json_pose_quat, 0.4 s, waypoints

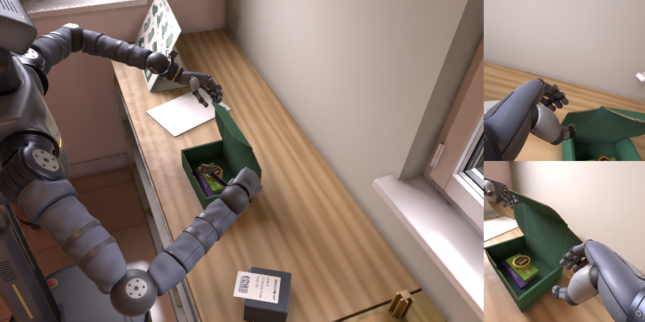R 560 -180 988, -6 54 -84, 87 45 22, 41, tips 15 19 124, 21 75 126, 4 74 125, -13 75 122, -28 77 109. L 617 187 1024, 23 -80 -55, -96 -27 0, 40, tips 15 -20 124, 21 -74 125, 4 -75 125, -12 -75 121, -27 -77 109. Base. Camera 209 -1020 1945, 29 67 -69, 93 -37 4
{"right": {"position": [0.560, -0.180, 0.988], "rotation": [0.167, -0.473, -0.834, -0.228], "gripper": 0.041, "thumb": [0.015, 0.019, 0.124], "index": [0.021, 0.075, 0.126], "middle": [0.004, 0.074, 0.125], "ring": [-0.013, 0.075, 0.122], "little": [-0.028, 0.077, 0.109]}, "left": {"position": [0.617, 0.187, 1.024], "rotation": [0.286, 0.702, -0.532, 0.378], "gripper": 0.040, "thumb": [0.015, -0.020, 0.124], "index": [0.021, -0.074, 0.125], "middle": [0.004, -0.075, 0.125], "ring": [-0.012, -0.075, 0.121], "little": [-0.027, -0.077, 0.109]}, "base": [0.000, 0.000, 0.000]}

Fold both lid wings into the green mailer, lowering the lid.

{"right": {"position": [0.582, -0.194, 1.019], "rotation": [0.219, -0.640, -0.672, -0.301], "gripper": 0.040, "thumb": [0.015, 0.018, 0.124], "little": [-0.028, 0.077, 0.110]}, "left": {"position": [0.624, 0.165, 1.012], "rotation": [0.297, 0.691, -0.535, 0.383], "gripper": 0.039, "thumb": [0.015, -0.019, 0.124], "middle": [0.004, -0.074, 0.125], "ring": [-0.012, -0.074, 0.121]}}
